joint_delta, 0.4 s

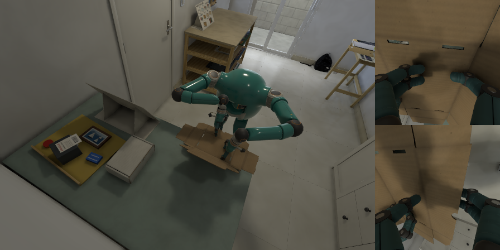R joints 110 53 -63 138 -114 94 105, 429 -28 852, 45 19 -87, -89 1 -46, 63, tips 0 -41 139, 12 39 140, -12 39 140. L joints 127 55 -85 87 -69 78 58, 559 64 854, -5 -20 -98, 100 1 -5, 44, tips 0 31 130, 12 -30 130, -12 -31 130. Torso joints 327. Base. Camera 1229 69 1794, -61 -25 -75, -45 89 7

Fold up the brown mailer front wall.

R510528574328739459349508t500496506i500505507m500505507 L489497496500496491497505t500503502i500497503m500500500 B500500500
